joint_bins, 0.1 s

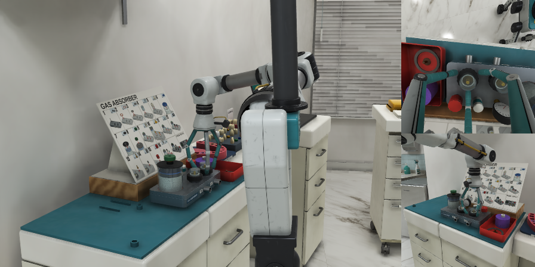R joints 57 108 -71 83 -78 76 106, 302 -694 81, 0 0 -100, 64 77 0, 60, tips 0 -36 199, 32 18 200, -31 18 199. Torso joints 322. Base. Camera -52 1101 665, 19 -95 -24, -98 -20 -1

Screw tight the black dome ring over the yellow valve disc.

128 128 128 128 128 128 88 88 128 128 128 128 128 128 128 128 128 128 128 128 128
